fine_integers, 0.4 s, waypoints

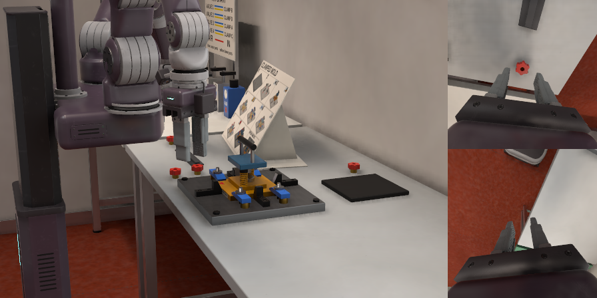R 108 -473 252, 0 -1 -100, 87 49 0, 34. L 329 556 67, 0 0 -100, -100 -4 0, 52. Base. Camera -238 -1699 592, 31 92 -26, 95 -32 -1
10817,-47331,25190,15786,27110,-82,3410,32921,55569,6708,-22615,21786,16,5186,0,0,0

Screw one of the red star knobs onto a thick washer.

10822,-47340,25184,15793,27121,-86,3410,32987,55297,2848,-22395,21953,-100,5186,10,6,-1
